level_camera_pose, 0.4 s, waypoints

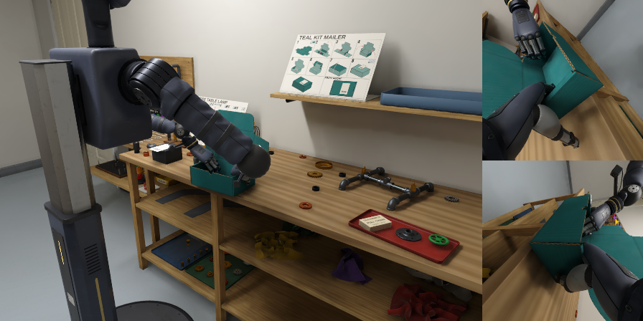R 18 566 1343, 39 76 52, -80 -1 61, 6, tips 17 40 123, 20 61 123, 4 62 122, -13 61 119, -27 66 109. L -172 580 1489, 9 95 29, -84 -8 53, 94, tips 15 8 124, 21 -102 124, 4 -101 125, -13 -102 122, -28 -100 105. Base. Camera 1381, 0 33 94, 100 1 0
R504642586539576552420499561006t500500500i500500500m500500500r500500500l500500500 L457645622509595529416492553094t500500500i500500500m500500500r500500500l500500500 B500500500

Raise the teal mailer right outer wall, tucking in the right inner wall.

R504649586539577551420500561000t500514495i500499500m500503502r500502502 L456649622504595531416486553093i506502501l500499500
